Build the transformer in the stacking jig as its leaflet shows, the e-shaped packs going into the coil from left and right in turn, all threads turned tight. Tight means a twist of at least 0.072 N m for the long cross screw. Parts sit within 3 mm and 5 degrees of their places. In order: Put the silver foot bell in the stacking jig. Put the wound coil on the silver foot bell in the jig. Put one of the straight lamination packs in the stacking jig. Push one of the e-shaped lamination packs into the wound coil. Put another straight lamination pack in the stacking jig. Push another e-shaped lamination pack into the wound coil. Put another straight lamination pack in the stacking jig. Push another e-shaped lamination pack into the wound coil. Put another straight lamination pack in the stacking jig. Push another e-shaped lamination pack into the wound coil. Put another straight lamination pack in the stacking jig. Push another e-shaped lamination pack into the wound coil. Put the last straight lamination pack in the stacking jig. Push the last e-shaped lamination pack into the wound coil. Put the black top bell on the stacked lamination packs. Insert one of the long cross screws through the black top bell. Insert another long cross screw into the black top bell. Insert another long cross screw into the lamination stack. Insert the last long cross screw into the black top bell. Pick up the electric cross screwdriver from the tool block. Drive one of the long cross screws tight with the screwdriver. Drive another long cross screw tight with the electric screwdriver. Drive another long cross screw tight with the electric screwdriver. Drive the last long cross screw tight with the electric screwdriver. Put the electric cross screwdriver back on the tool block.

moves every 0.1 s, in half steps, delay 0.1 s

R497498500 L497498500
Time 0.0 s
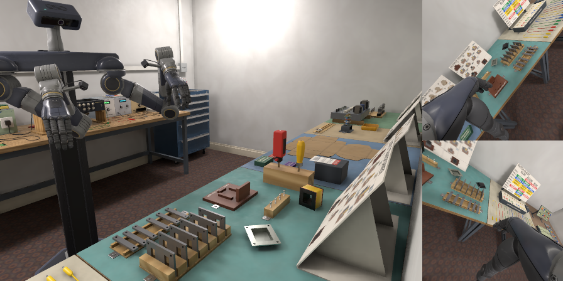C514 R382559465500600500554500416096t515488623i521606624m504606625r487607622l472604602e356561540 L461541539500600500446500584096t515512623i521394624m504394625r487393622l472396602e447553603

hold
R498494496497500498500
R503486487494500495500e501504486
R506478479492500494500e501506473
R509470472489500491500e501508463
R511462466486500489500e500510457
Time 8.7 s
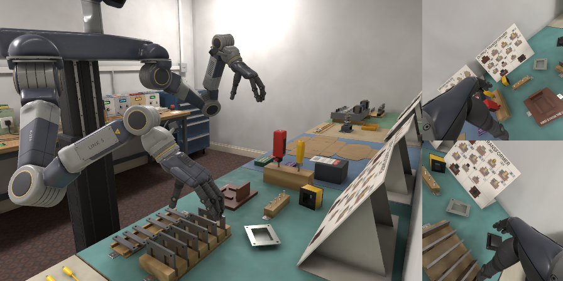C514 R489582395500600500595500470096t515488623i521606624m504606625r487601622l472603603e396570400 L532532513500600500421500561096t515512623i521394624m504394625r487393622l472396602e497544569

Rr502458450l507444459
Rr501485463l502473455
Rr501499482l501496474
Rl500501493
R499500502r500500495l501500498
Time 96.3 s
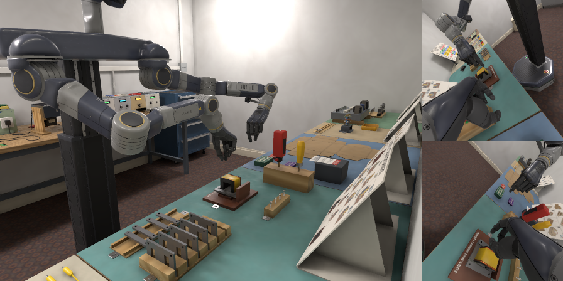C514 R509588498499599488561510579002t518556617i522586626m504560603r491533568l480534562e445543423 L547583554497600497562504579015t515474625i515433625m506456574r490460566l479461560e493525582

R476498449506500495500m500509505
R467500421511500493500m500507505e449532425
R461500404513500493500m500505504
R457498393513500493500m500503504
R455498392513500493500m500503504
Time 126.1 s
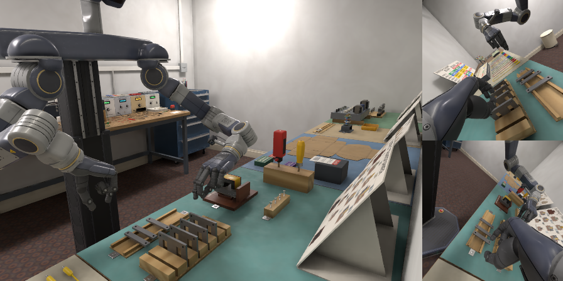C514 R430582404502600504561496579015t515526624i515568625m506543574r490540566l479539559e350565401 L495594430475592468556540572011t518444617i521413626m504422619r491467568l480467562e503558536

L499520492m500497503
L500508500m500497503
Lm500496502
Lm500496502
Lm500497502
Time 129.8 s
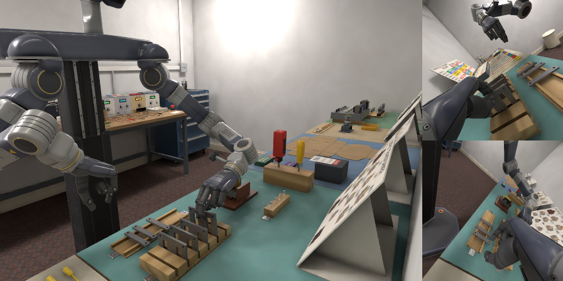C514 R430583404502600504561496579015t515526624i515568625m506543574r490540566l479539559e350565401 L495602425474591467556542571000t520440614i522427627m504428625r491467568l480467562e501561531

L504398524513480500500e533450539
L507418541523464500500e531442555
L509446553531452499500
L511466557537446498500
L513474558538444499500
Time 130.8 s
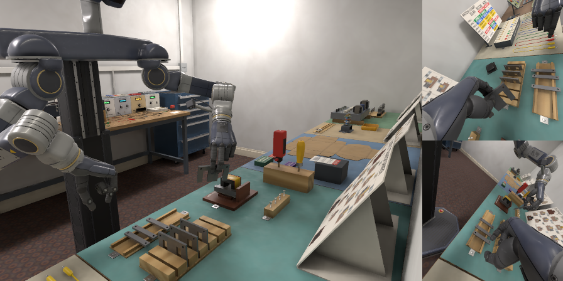C514 R430582404502600504561496579015t515526624i515568625m506543574r490540566l479539559e350565401 L501576450485599503486494599000t520440614i521426627m504429625r491467568l480467562e513528552

L520490556528442519500e501466511
L520492556524444521500e496476518
L523492556523444523500e494480524
L526496558520442526500e490486525
L527498559518440526500e485494532
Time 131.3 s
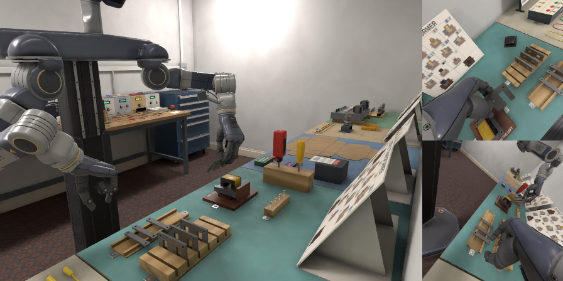C514 R430582404502600504561496579015t515526624i515568625m506543574r490540566l479539559e350565401 L506574465462591514442464573000t520440614i521426627m504429625r491467568l480467562e513519556

L526500561513442525500e479498540
L528502562509442527500e474504543
L529506563506442528500e470508545
L529508563504442528500
L530512566502440527500
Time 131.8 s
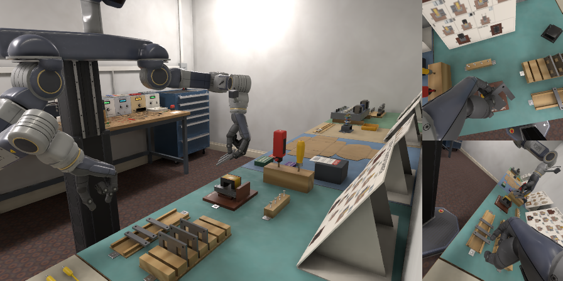C514 R430582404502600504561496579015t515526624i515568625m506543574r490540566l479539559e350565401 L513574481436577495425440529000t520440614i521426627m504429625r491467568l480467562e507520568

L532514570499440524500
L535516575497440523500e445516554
L536520581497438520500
L538526585496438518500
L535534583493440515500
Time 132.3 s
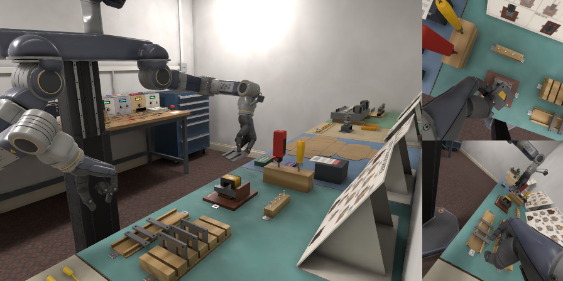C514 R430582404502600504561496579015t515526624i515568625m506543574r490540566l479539559e350565401 L523578499435561455437423489000t520439614i521426627m504429625r491467568l480467562e492525583

L525550565493452512500e444532527
L512564540495464509500e460534512
L501566511499480504500e479532501
R498500499 L491560493e492530494
L488550486e496526492
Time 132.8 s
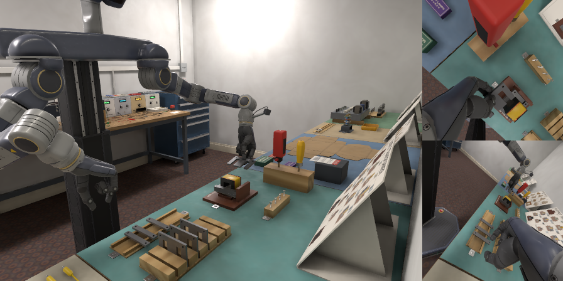C514 R430582405502600504561496579015t515526624i515568625m506543574r490540566l479539559e350565401 L529592512452551429454416471000t520439614i521426627m504429625r491467568l480467562e479535589

L490538490e499520492
L494522495e498510496
L496508499e498504499
hold
L498498499
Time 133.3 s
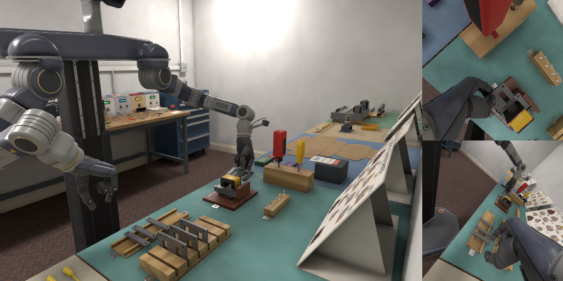C514 R430582404502600504561496579015t515526624i515568625m506543574r490540566l479539559e350565401 L528602510452552429454417470000t520439614i521426627m504429625r491467568l480467562e478539587

L498498499
hold
L497498500498498499500
hold
L496500495499498502500
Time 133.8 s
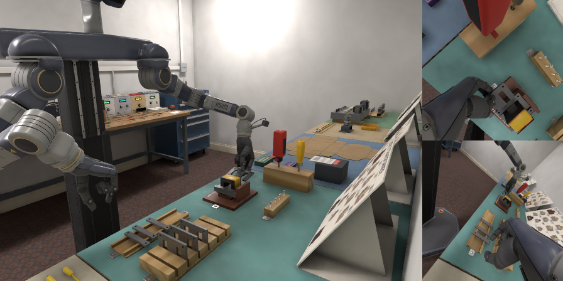C514 R430582404502600504561496579015t515526624i515568625m506543574r490540566l479539559e350565401 L528602510453552429454417470000t520439614i521426627m504429625r491467568l480467562e478539587

L496502482496496505500
L495506474494494505500
L494508475492494504500
L493510479492496504500
L492508484492498507500
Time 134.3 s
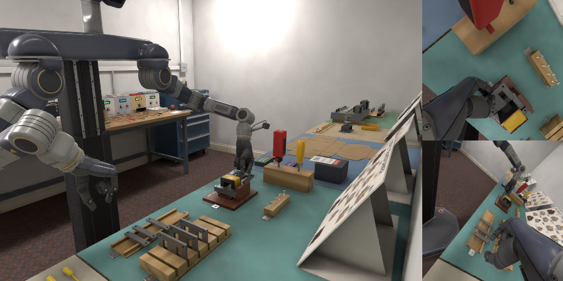C514 R430582404502600504561496579015t515526624i515568625m506543574r490540566l479539559e350565401 L527603504454546424458414472000t520439614i521426627m504429625r491467568l480467562e478544585

L490506487492500507500
L490504490491500505500
L492506491489500507500e499510494
L489506489488500509500
L487508487488500509500
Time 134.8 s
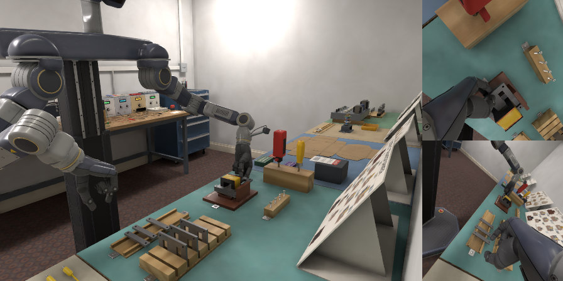C514 R430582404502600504561496579015t515526624i515568625m506543574r490540566l479539559e350565401 L525605501451537421464409480000t520439614i521426627m504429625r491467568l480467562e478547583

L489506489489500507500
L492504491
L495500496499500502500
hold
hold
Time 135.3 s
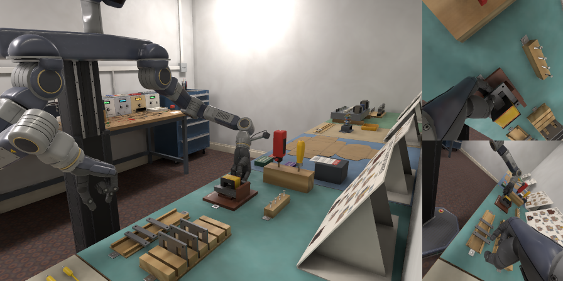C514 R430582404502600504561496579015t515526624i515568625m506543574r490540566l479539559e350565401 L523607498450530419468406485000t520439614i521426627m504429624r491467568l480467562e477550582

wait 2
L496498499
L495498496
hold
Lt502488492m500498501
Lm500497502
L496498499t501489492m500497503
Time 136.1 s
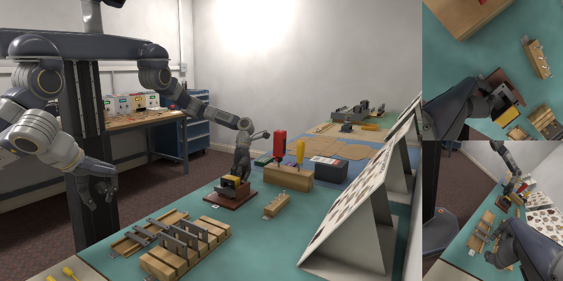C514 R430582404502600504561496579015t515526624i515568625m506543574r490540566l479539559e350565401 L523607498450530419468406485000t521439614i521425627m504428624r491467568l480467562e477550582

hold
Lm501498502
Lt500490492
hold
hold
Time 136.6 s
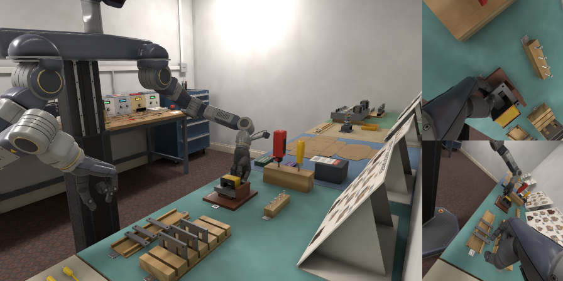C514 R430582404502600504561496579015t515526624i515568625m506543574r490540566l479539559e350565401 L523606499450530419468406485000t521438614i521425627m504428626r491467568l480467562e477549582

hold
Lt499505503i500495500m500493500
Lt498508505i500491500m500490500
Lt497510506i500489500
Lt498505503i500496500m501488501
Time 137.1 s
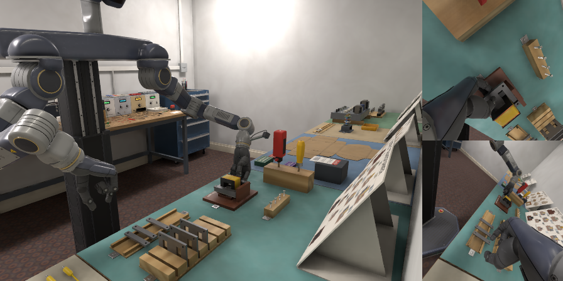C514 R430582404502600504561496579015t515526624i515568625m506543574r490540566l479539559e350565401 L523606498450530419468406485008t519444617i521419627m504422625r491467568l480467562e477549582

Lt500498499i500503500m501489501
Lt501495497i500506500m501490502
Lm500497501
Lm499505501
Li500502499m499507500
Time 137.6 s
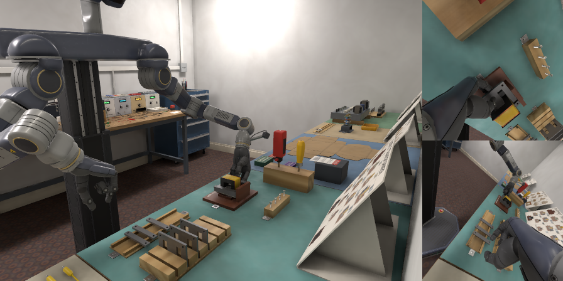C514 R430582404502600504561496579015t515526624i515568625m506543574r490540566l479539559e350565401 L523606498450530419468406485010t519443616i521420627m505415627r491467568l480467562e477550582

Li500503499m499506500
Li500501500m499504500
Li500499500m499505500
L500498500503500500500
L506496502514502501500i500499500m500505500
L514494508529502502500m500505499
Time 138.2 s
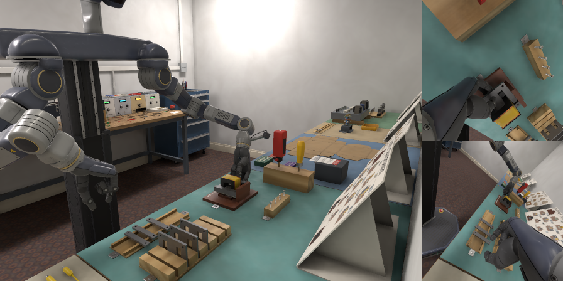C514 R430582404502600504561496579015t515526624i515568625m506543574r490540566l479539559e350565401 L523607498450531419468407483007t519442616i521421626m503420628r491467568l480467562e477549582

L520494510536502503500m500504500
L518494509536504503500t500501501i500499500
L509486507523502500500
L502478504e516476499
L494482498500500500500
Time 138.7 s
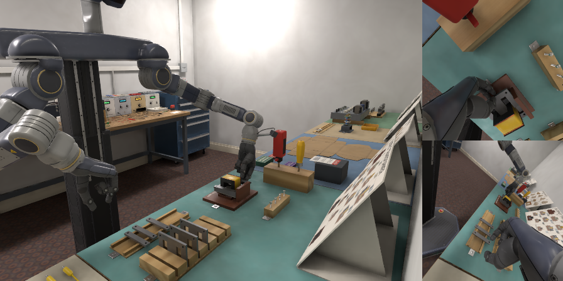C514 R430582404502600504561496579015t515526624i515568625m506543574r490540566l479539559e350565401 L527605501447550431469413460006t519443617i521420626m503424628r491467568l480467562e490540579

L489492491
L485498483
L486498479
L488498480
L488498486
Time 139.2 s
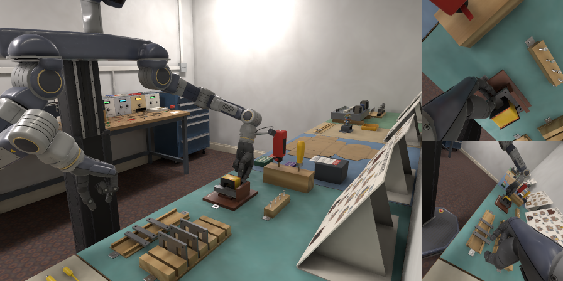C514 R430582404502600504561496579015t515526624i515568625m506543574r490540566l479539559e350565401 L525604497447550431469413461006t519443617i521420626m503424628r491467568l480467562e490538579

L489498491
L492500494
hold
hold
hold
L507498513
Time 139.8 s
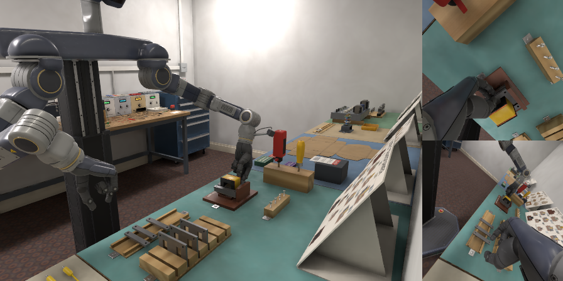C514 R430582404502600504561496579015t515526624i515568625m506543574r490540566l479539559e350565401 L523604495447550431469413461006t519443617i521420626m503425628r491467568l480467562e491539579

L517498523
L515498519
L504498508i500500499
L496498499
L491498493
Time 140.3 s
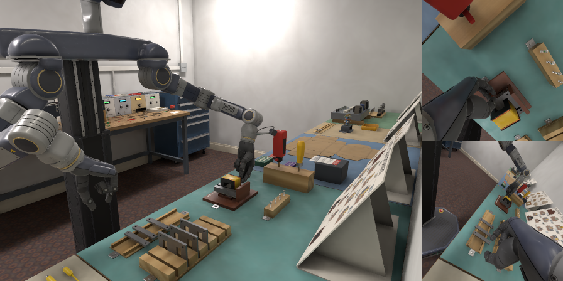C514 R430582404502600504561496579015t515526624i515568625m506543574r490540566l479539559e350565401 L526604498447550431470413461005t519443617i521420626m503426627r491467568l480467562e490539579

L489500489
L489500489
L490500490e507496498
L490498490
L493498492
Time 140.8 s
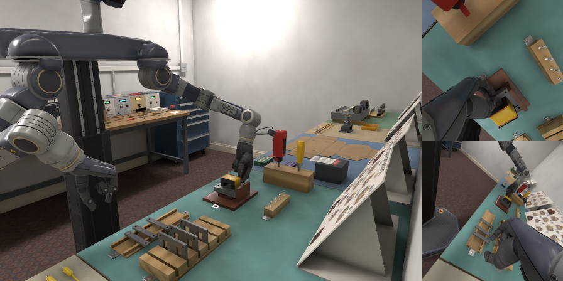C514 R430582404502600504561496579015t515526624i515568625m506543574r490540566l479539559e350565401 L524604496447550431469413461006t519443617i521420625m503425627r491467568l480467562e491539579

L494498495
hold
hold
Lm500501500
R503506510t500502500i500498500 L501494506t496531507i494506500m502529474r499493499l499494498
R512516530t501509498i501492498m500500498r500500499l500500499 L516484522i494510500m503532447
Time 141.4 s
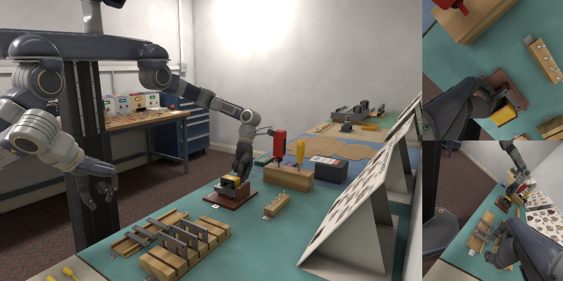C514 R430582405502600503561496579015t515526624i515568625m506543574r490540566l479539559e350565401 L524604496447550431469414460007t519445617i521420625m503426626r491467567l480466562e491538579

R523528556t500503500i500498500m500501500r500501500l500499500 L528462542i495510500l499496498
R534538577t501508498i501492498m500500499r500501498l500500499 L529432553t499506501i499499500r500498500
R541544590t500499500i499500500m500500501r500500501l500500501 L527414556495508496500t500495499i500500499r500499498l500500498e490456525
R542548596t500496501i499503501m500500501 L525410555487520487500t500501501i500503500r500499500l501500500e485460526
R540550592 L522424550480532480500t500503501e479476524
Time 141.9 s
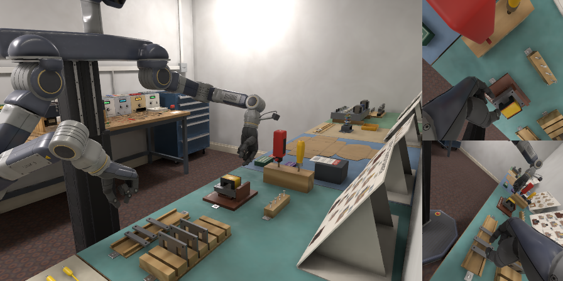C514 R440594426502600503561496579007t515531623i515563625m506543574r490540566l478539560e356573410 L531586509445549433463413467012t515470624i515429625m506456574r490460565l479461559e488530585

R538552585 L520446543474542472500r500500501l500500501e479494517
R530548566 L517464533471546469500t500502500
R517540541 L514474531469548468500
R507528521 L511478529469548468500
R501514508 L512478527469548468500
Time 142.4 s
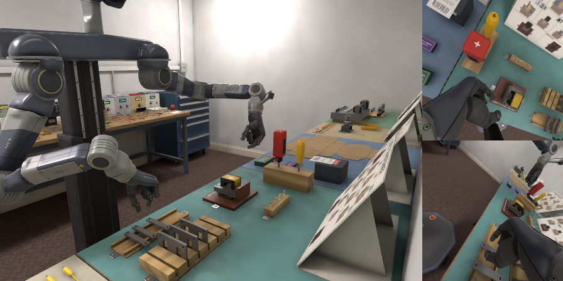C514 R447605441502600503561496579012t515528624i515565625m506544574r490540566l478539560e359577416 L536576519434550444437423506015t515474625i515432626m506457574r490460566l479461560e484531587

L512480527469548468500
L512482527472550468500e507510491
R498500499 L509486527472550468500e513506490
L509488527475550468500e518504486
L509490527475550468500e521504483
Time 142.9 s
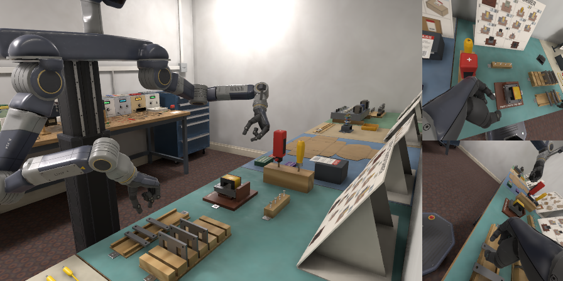C514 R447606441502600503561496579012t515528624i515565625m506544574r490540566l478539560e359577416 L540572528428559464433455559015t515474625i515432626m506457574r490460566l479461560e485535585

L506492528476552466500e523500483
L506496528477552467500e525498481
L506498528480552467500e528494481
L505502526481554465500e528490481
L502506527483554464500
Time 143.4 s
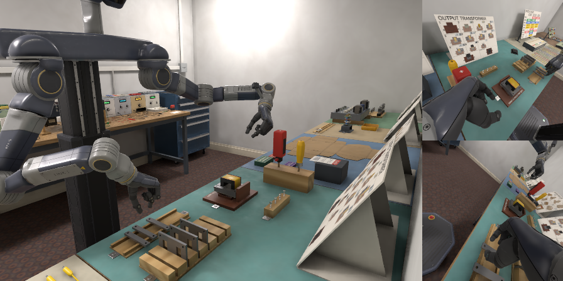C514 R447606441502600504561496579012t515528624i515565625m506544574r490540566l478539560e359577416 L542572536434573482458485589015t515474625i515432626m506457574r490460566l479461560e491535581

L502508527484552465500
L502510527485552463500
L502512527485552463500
L501516528487552465500
L499516530488554463500e506490499
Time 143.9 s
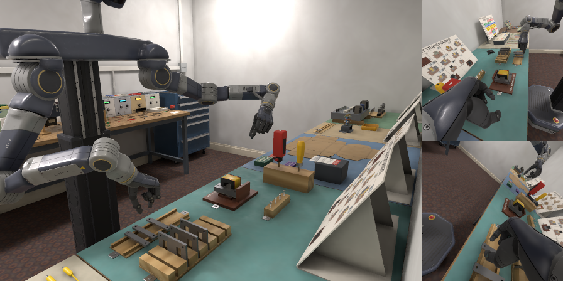C514 R447606441502600504561496579012t515528624i515565625m506544574r490540566l478539560e359577416 L544576544457590497504505600015t515474625i515432626m506457574r490460566l479461560e495533577

L499516530487554462500e499490504
L499516530488550463500e494496508
L501516528489548466500e491496508
L499514524489542471500e493486512
L498510519492532478500e493484512
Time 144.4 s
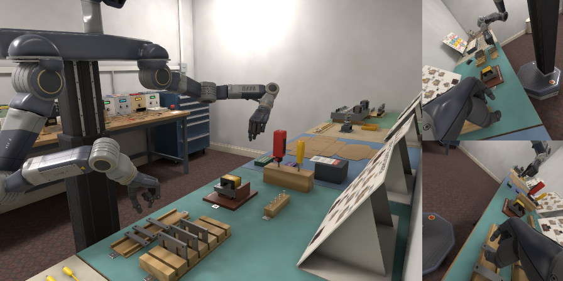C514 R447606441502600503561496579012t515528624i515565625m506544574r490540566l478539560e359577416 L546581552491600498554506584015t515474625i515432626m506457574r490460566l479461560e494531580

L500504510495520486500
L498500503
hold
hold
hold
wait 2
